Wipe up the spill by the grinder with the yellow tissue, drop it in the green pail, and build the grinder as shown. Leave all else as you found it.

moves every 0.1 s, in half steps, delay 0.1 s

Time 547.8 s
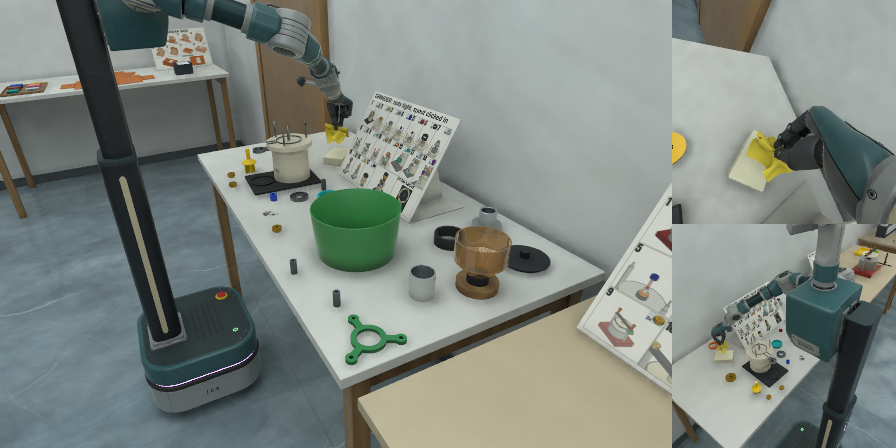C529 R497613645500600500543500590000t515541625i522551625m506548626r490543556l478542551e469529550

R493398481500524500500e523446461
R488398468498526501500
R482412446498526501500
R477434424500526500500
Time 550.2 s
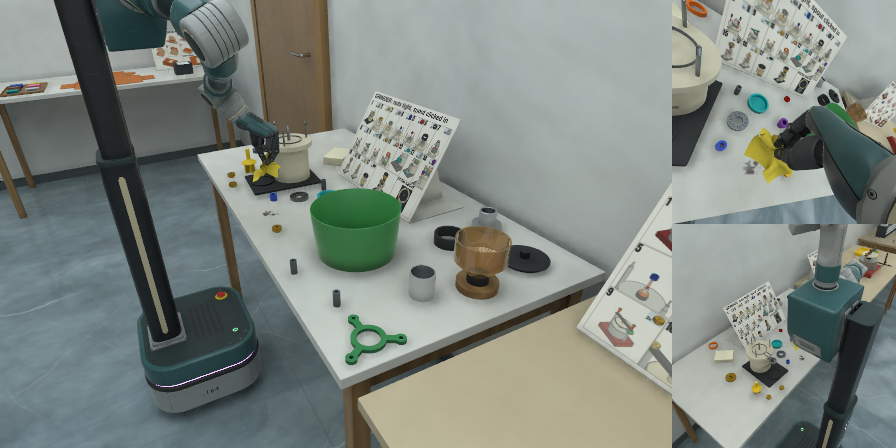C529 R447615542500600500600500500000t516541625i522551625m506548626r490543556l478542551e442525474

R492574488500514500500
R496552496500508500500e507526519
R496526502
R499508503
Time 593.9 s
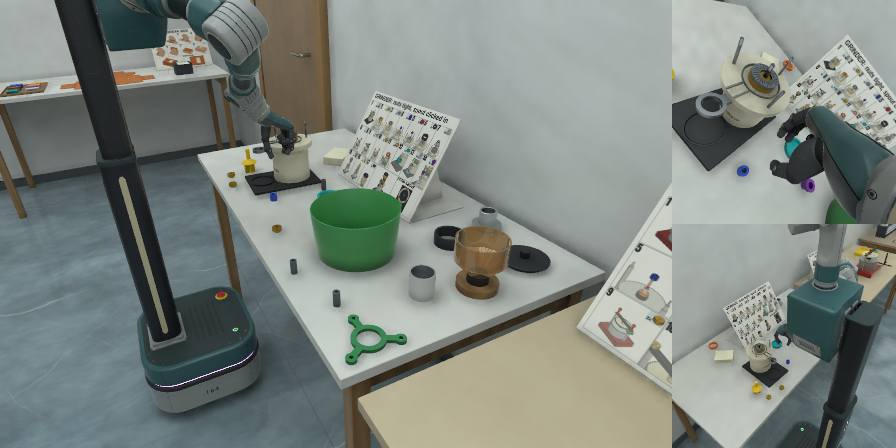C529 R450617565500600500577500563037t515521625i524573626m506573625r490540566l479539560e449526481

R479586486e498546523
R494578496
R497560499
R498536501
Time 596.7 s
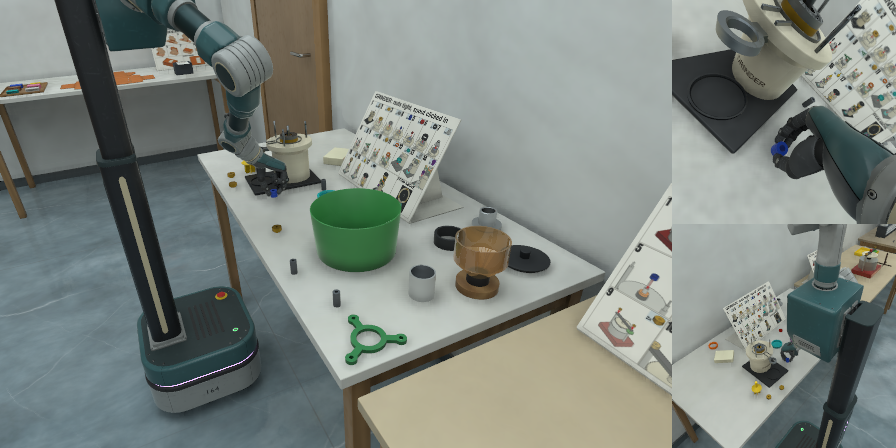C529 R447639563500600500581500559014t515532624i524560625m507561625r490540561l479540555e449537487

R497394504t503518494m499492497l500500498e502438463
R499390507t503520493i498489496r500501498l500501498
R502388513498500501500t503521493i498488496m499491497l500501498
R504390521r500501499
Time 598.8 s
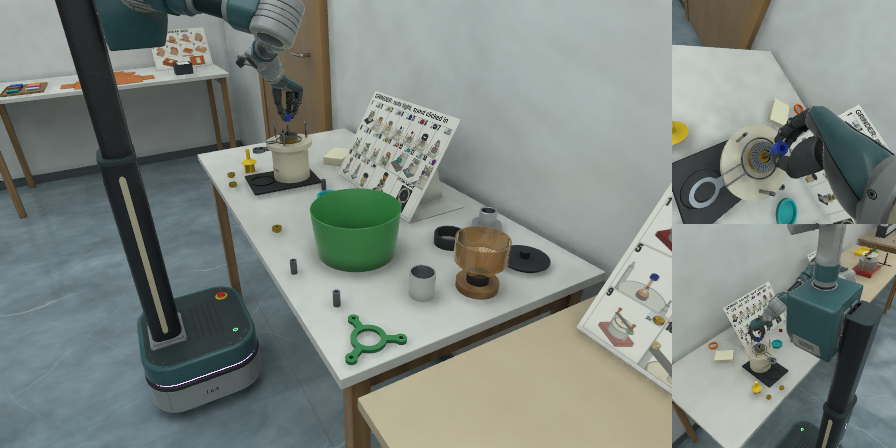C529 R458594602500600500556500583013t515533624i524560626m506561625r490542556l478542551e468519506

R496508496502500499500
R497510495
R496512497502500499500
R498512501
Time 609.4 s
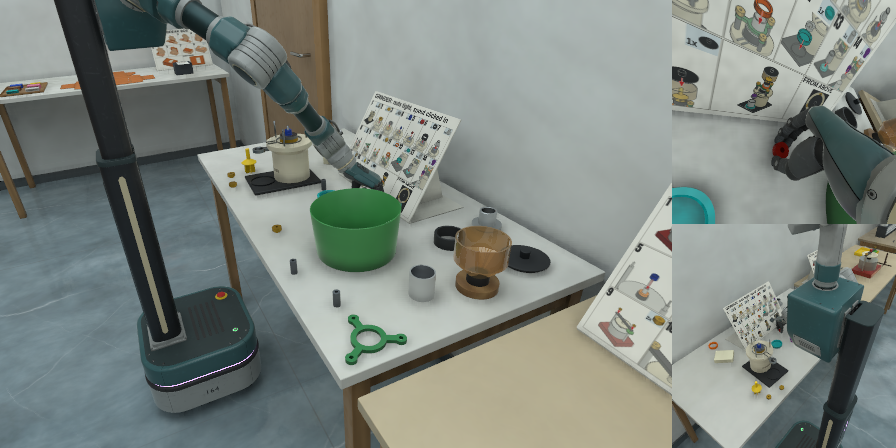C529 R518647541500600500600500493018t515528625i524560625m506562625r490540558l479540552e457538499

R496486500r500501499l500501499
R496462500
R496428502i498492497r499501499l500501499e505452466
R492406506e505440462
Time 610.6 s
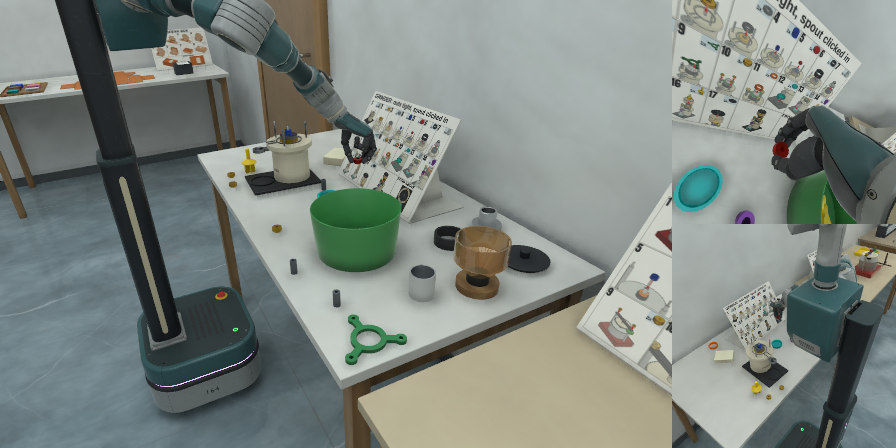C529 R511611548500600500598500521017t515529625i524560626m506562625r490542556l478542551e453516480

R473470527500438500500e496466488
R470474529501438502500e497468490
R469476531501436502500e504468498
R469480531501438502500e513462509
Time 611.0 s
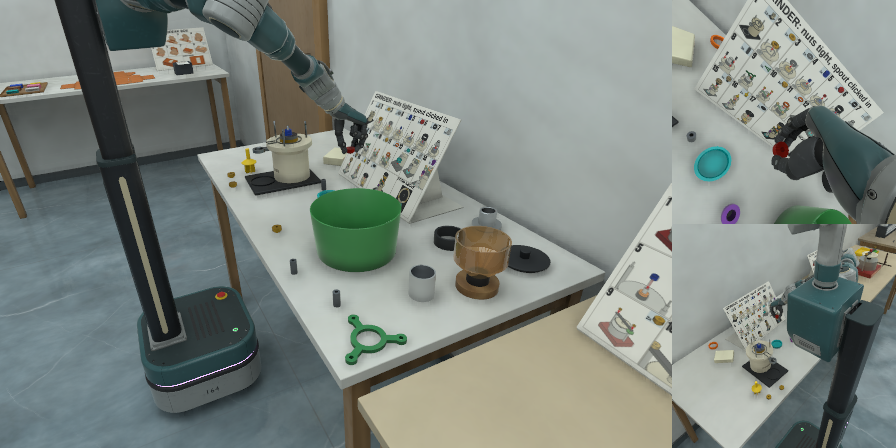C529 R505605553500600499579500562017t515529625i524560626m506562625r490542556l478542551e452509479

R472482530501446502500
R476484523501454502500
R477488521500456500500e511484512
R474488524500456500500e502512504
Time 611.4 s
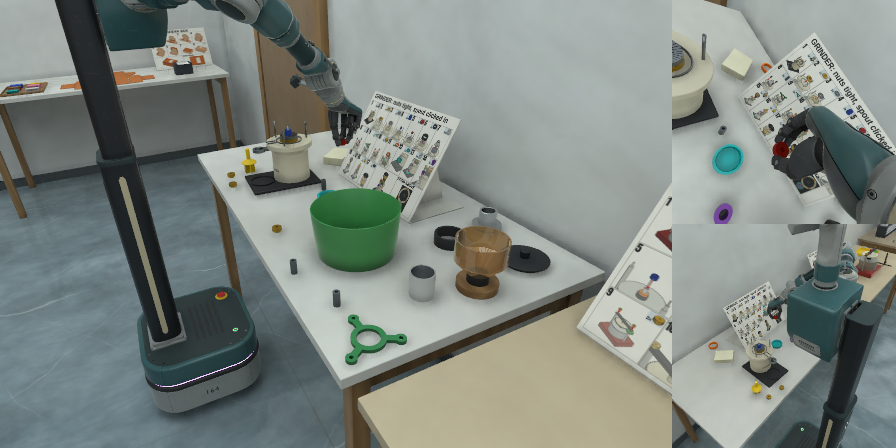C529 R500601559500600500550500587017t515529625i524560625m506562625r490542556l478542551e456502482

R469490527501452502500e497528499
R468488530503448501500e503524505
R467488532503442501500e509520513
R464486536501438502500e515520521
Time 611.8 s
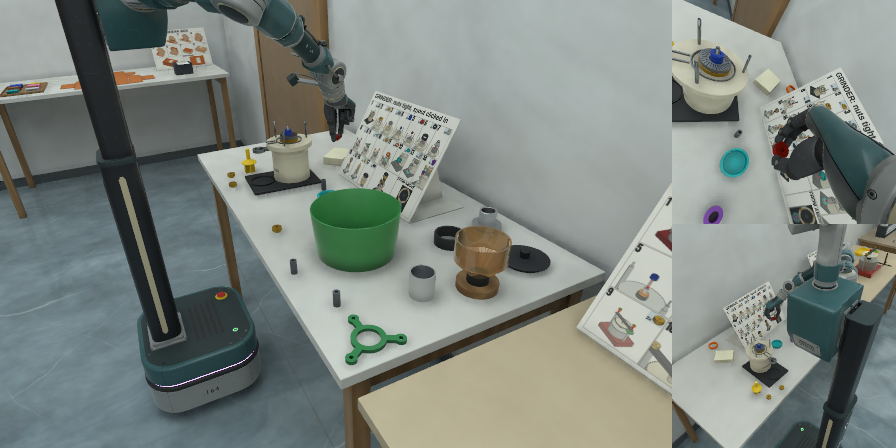C529 R495599564500600500517500599017t515529625i524560626m506562625r490542556l478542551e456506483

R464488536501436502500
R464488534500436500500
R465488533500438500500
R465488533500438500500
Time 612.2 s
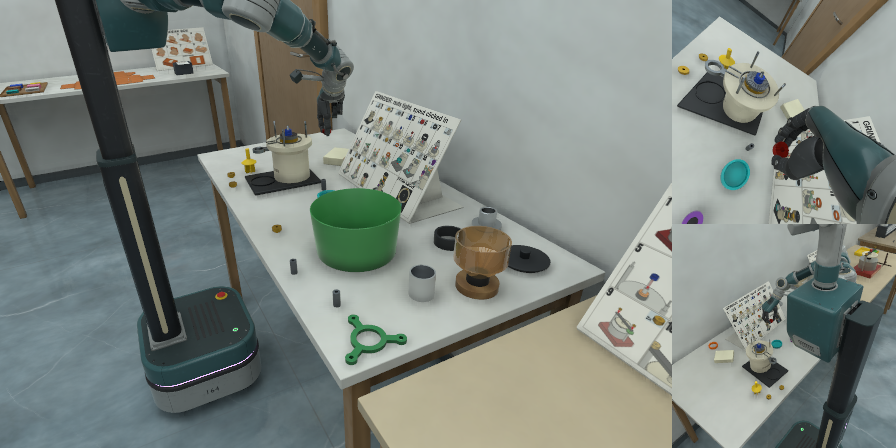C529 R488597571500600500471500596017t515529625i524560626m506562625r490542556l478542551e461510489

R465488533501438502500e526510547
R465488533501436502500e531502556
R465488533500438500500
R466488535500438500500
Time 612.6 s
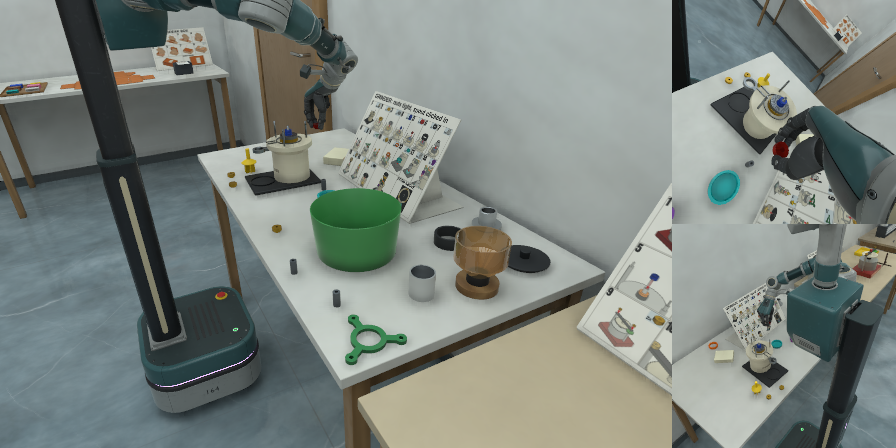C529 R481595578500600500431500573017t515529625i524560626m506562625r490542556l478542551e467511500

R468488534500438500500
R465488533500438500500
R465488533500438500500e522500570
R467488532498438501500m499492497r500501500e520494571
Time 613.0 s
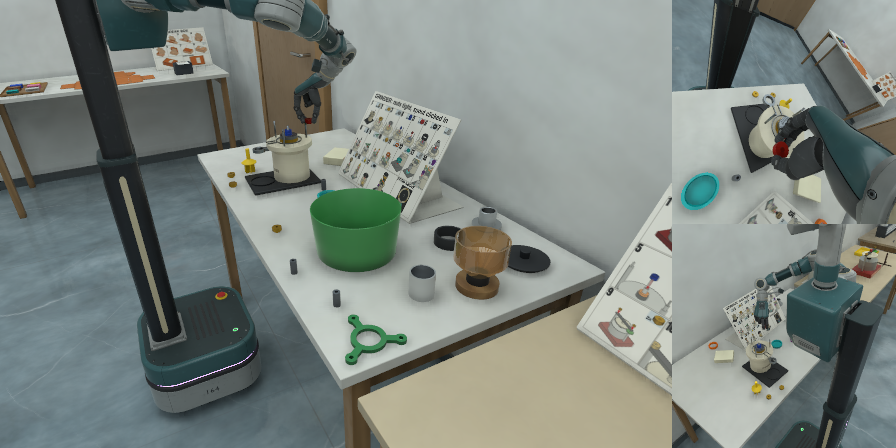C529 R475593585500600500406500535017t515529625i524560626m506562625r490542556l478542551e471511513

R467488532498438501500e517496574
R465488533500438500500e513498570
R466488535500438500500e509498571
R465492533498438501500e507500575
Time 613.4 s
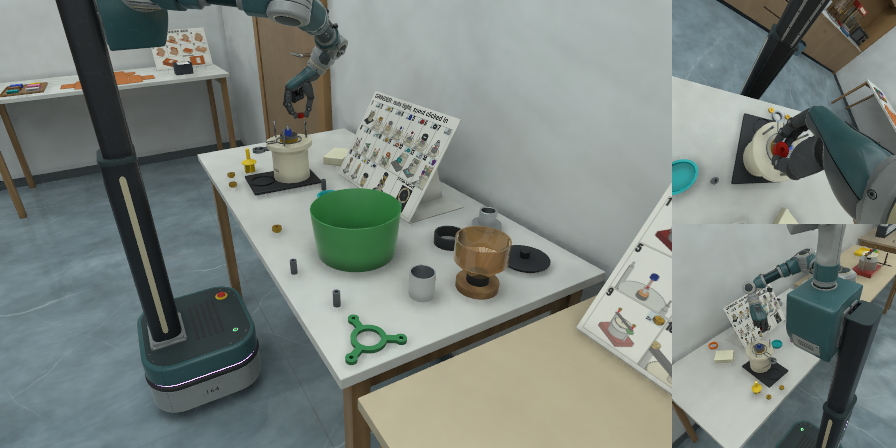C529 R468590592500600500401500490017t515529625i524560625m506562625r490543556l478542551e474511528

R465494533498438501500e503502577
R464500534500444500500e500502570
R464510534500454500500e496508563
R470522529500470500500e494516550
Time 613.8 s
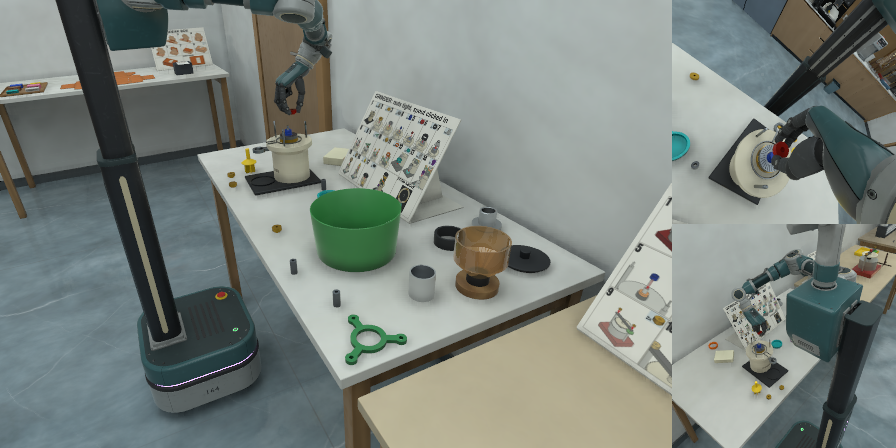C529 R461590599500600500414500449017t515529625i524560625m506562625r490543556l478542551e474511543

R481534516500486500500e494520532
R492534506e496516518
R498518501e497512508
R497504499e499506498
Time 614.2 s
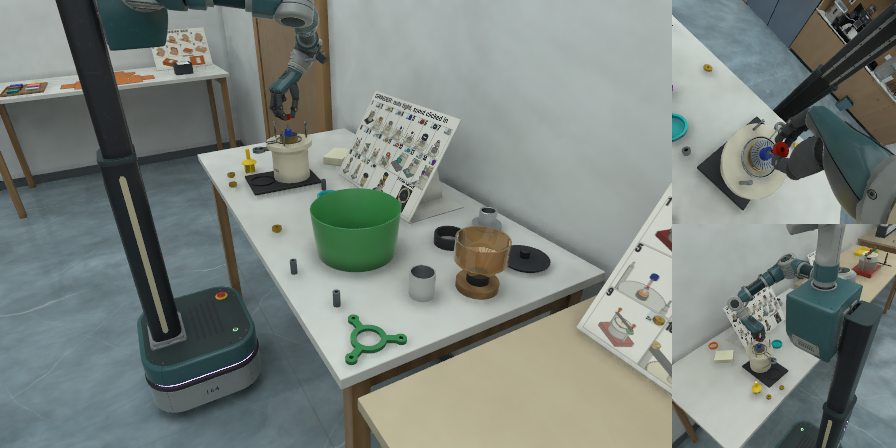C529 R458596602500600500419500441017t515529625i524560625m506562625r490543556l478542551e474514547

Re500502500
hold
R496500502
R496506497501500502500
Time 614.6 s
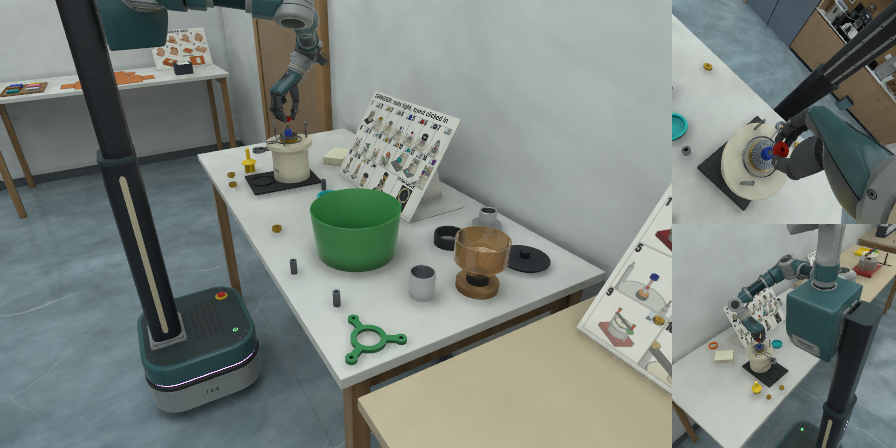C529 R458597602500600500419500441017t515529625i524560625m506562625r490543556l478542551e474514547

R497510495
R498510496501500502500
R498510501
R496512502
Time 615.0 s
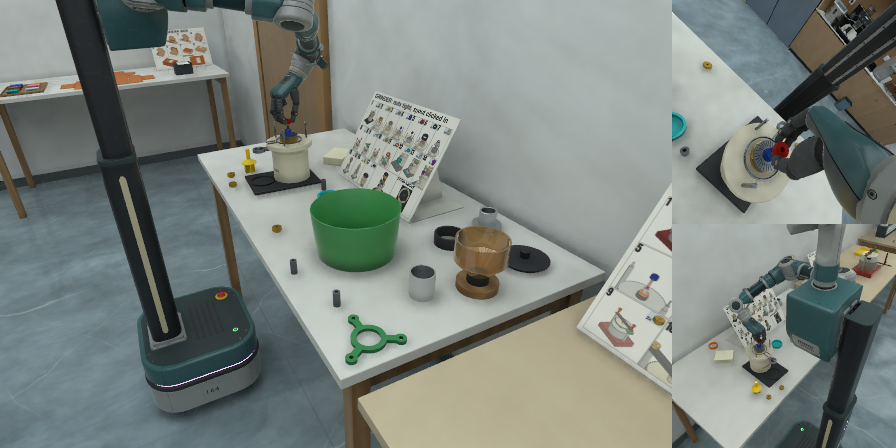C529 R458599601499600501419499441017t515529625i524560625m506562625r490543556l478542551e473516546

R496514502
R496514502
R498512501
R497506499
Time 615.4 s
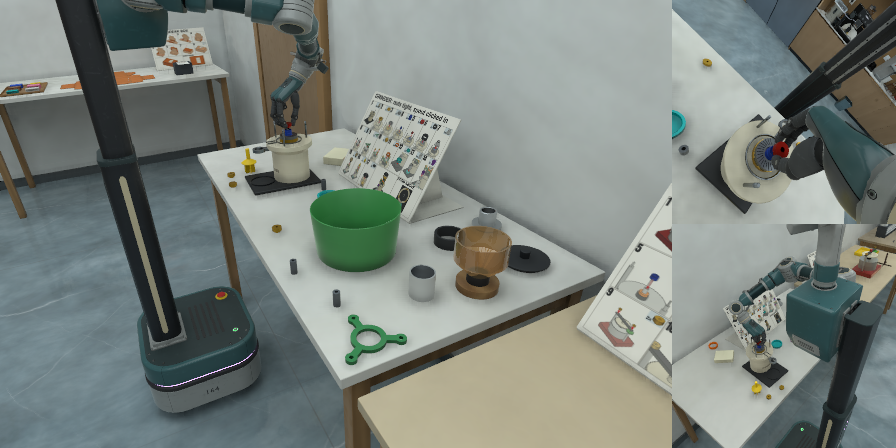C529 R458602601499600500419499441017t515529625i524561626m506562625r490543556l478542551e473518547

hold
hold
R498500501500526500500t501519494i498490497m500491496
R499498503499554498500t501523493i498489496m500490495e503502462
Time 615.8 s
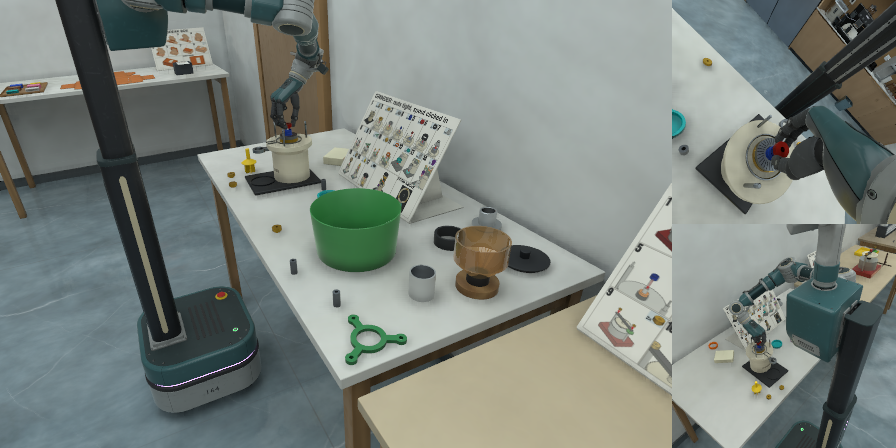C529 R458602601499600501418499442017t515529625i524561625m506562625r490543556l478542551e473518547

R498500501499576498500i497488496m500489495
R496500502499590498500e501504428
R496500502502596499500t503522493
R496500502502598499500e494498413
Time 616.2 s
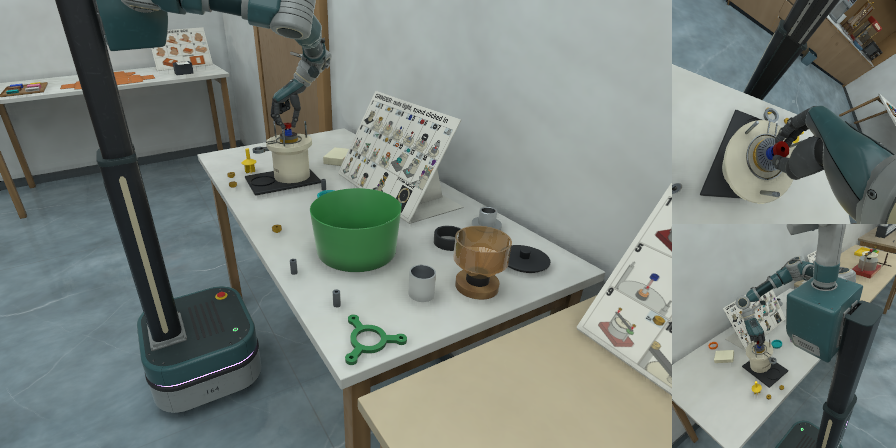C529 R458602601500600501400500505017t514530625i523561626m506562625r490543556l478542551e473519531

R496500502499598498500
R499502503499598498500
R499502503501598497500e487482426
R500502500501594497500
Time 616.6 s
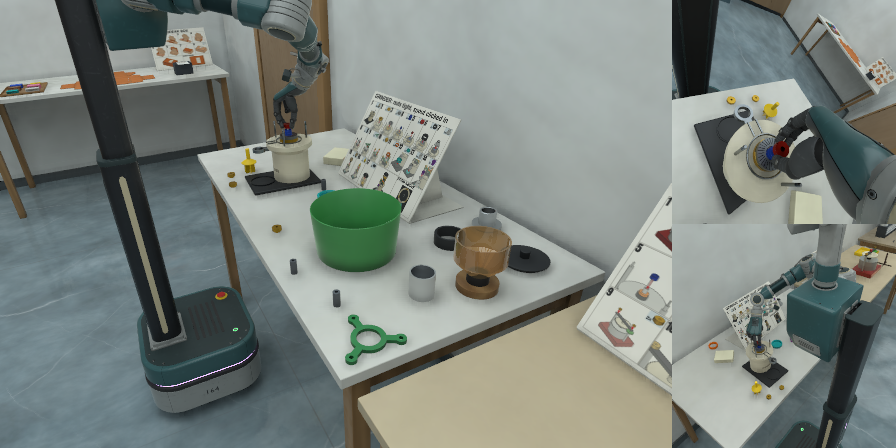C529 R458602601500600500428500570017t515529625i523561626m506562625r490543556l478542551e471516515

R500502500499580498500
R501502502499564498500
R501502502501542497500e503472496
R500502500
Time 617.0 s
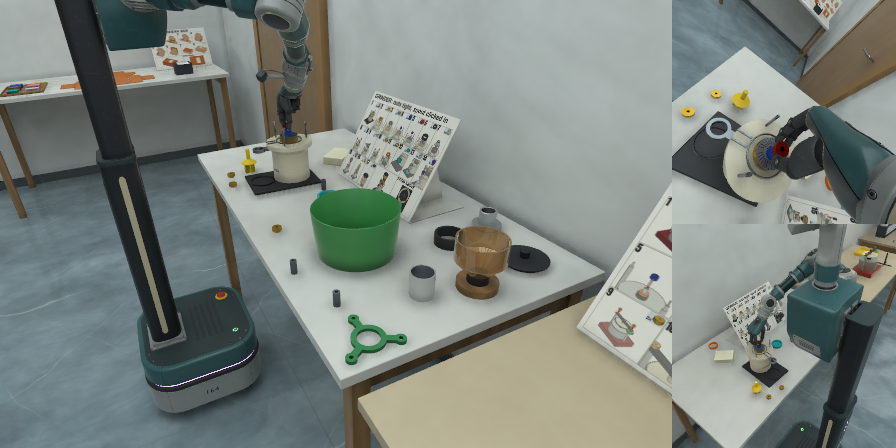C529 R457601601500600501468499595017t516529625i523561626m506562625r490543556l478542551e471510510

hold
hold
R498502501497518499500e493516486
R498500501497538499500e482538464
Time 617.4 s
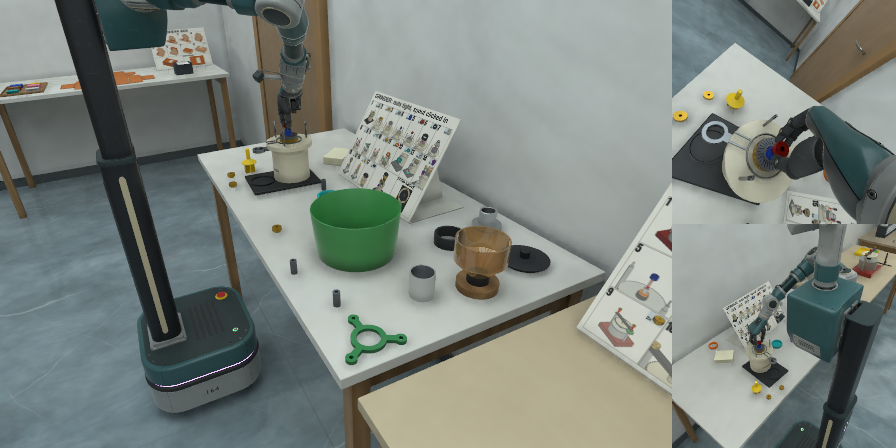C529 R457601601500600501474499597017t516529625i523561626m506562625r490543556l478542551e470510509

R497500499499552498500
R496502500499562498500t500523493
R496502500498568496500
R498500501498576496500
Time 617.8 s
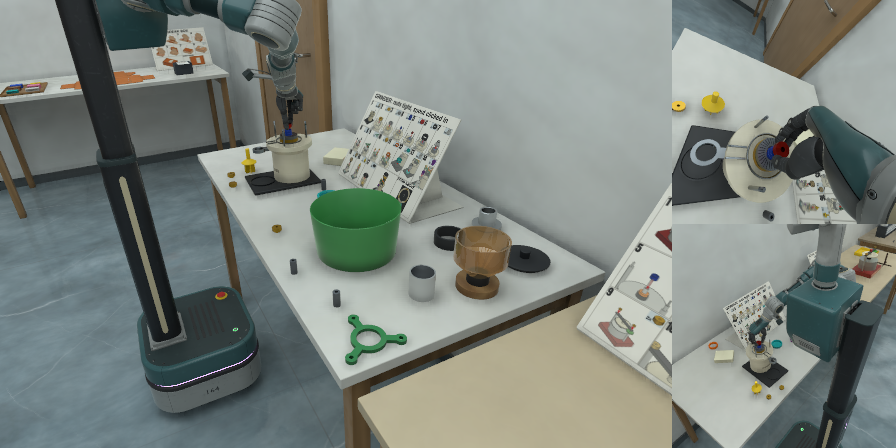C529 R457601602501600500516500599017t514529625i523561626m506562625r490543556l478542551e464523501

R500502500498588496500
R500502500499596498500
R500502500499600498500e484572544
R498502501498600496500t503522492
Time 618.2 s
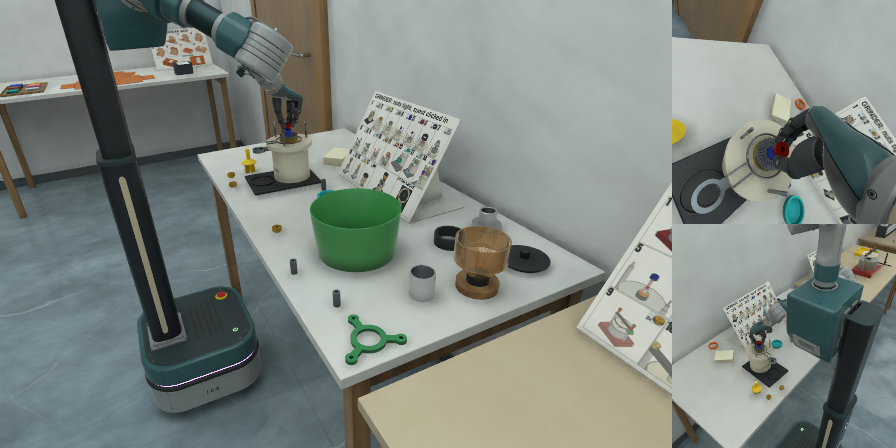C529 R458601602500600500574500568017t514530625i523561626m506562625r490543556l478542551e459539504

R497500499496598497500
R497500499496588497500e483560573
R497500499496574497500
R496500500499550498500
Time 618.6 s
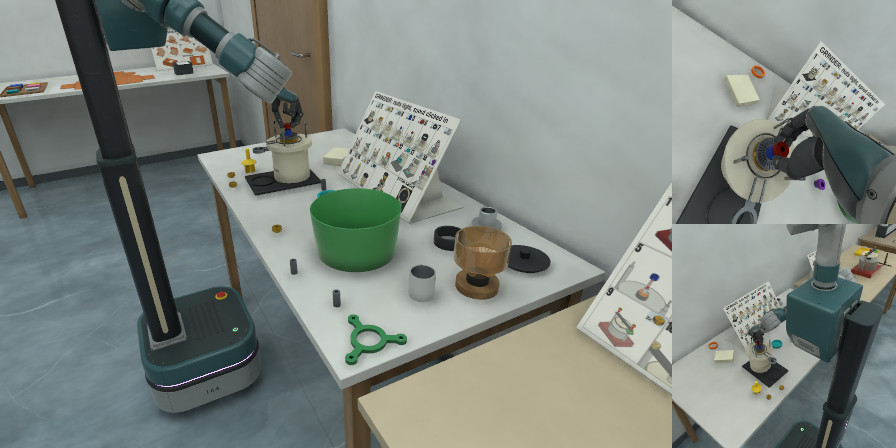C529 R458601602500600499599500510017t514529625i523561626m506562625r490543556l478542551e455552519

R495500498499522498500
hold
R496500500498500501500
hold
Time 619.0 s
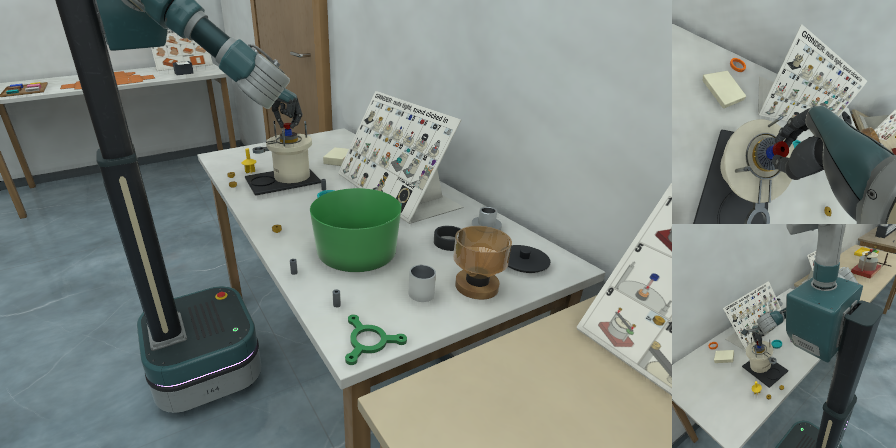C529 R458601602501600500600499499017t514530624i523561626m506562625r490543556l478542551e454554521

Rt503521493
Rt501510497i499494498m500495498
R496500500501496502500t500499500i500501500m500500501
R496500500501494502500m500501500
